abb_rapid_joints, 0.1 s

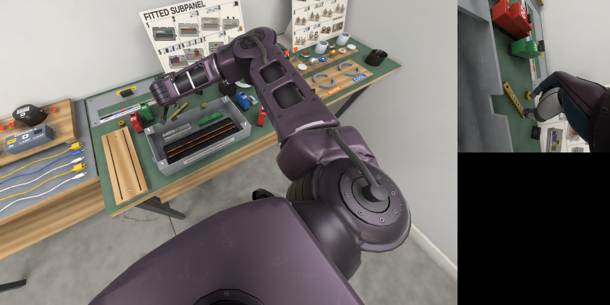R joints 92 22 -114 87 41 -59 50, 620 -74 906, 24 -44 -87, 88 47 0, 14, tips 13 21 105, 13 58 106, 5 36 62, -8 34 56, -18 33 50. Torso joints 662. Base. Camera 107 -34 1363, 41 -23 -88, -50 -87 0
MoveAbsJ [91.8,22.1,-114.4,87.1,41.2,-59.5,50.5], vmax, fine, tool0;
g_MoveTo 13.6;
Set_thumb [12.6,21.0,104.9];
Set_index [12.8,57.9,105.8];
Set_middle [5.1,36.3,62.4];
Set_ring [-8.5,34.0,55.5];
Set_little [-17.7,33.1,49.8];
Set_torso [661.6];
Set_base [0.0,0.0,0.0];

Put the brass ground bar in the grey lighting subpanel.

MoveAbsJ [91.7,22.1,-114.4,87.0,41.2,-59.5,50.5], vmax, fine, tool0;
g_MoveTo 16.1;
Set_thumb [12.6,18.0,104.9];
Set_index [12.8,61.9,105.8];
Set_middle [5.1,36.3,65.4];
Set_ring [-8.5,34.0,56.0];
Set_little [-18.2,33.2,49.3];
Set_base [0.0,0.1,0.0];
